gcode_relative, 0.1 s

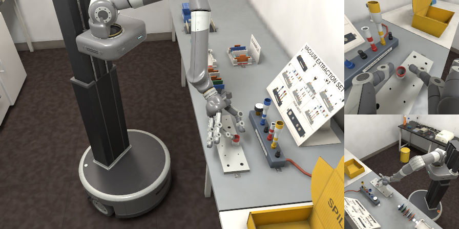R 717 -20 91, 79 -25 -57, -29 -96 2, 38, tips 0 -32 176, 30 125 157, 0 29 178, -30 125 157. Base. Camera 1005 -917 1006, -42 62 -67, 84 54 -3

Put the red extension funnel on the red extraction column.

G91 G1 X0.0 Y0.2 Z-6.3 A0.0 B0.0 C0.0 S37.8
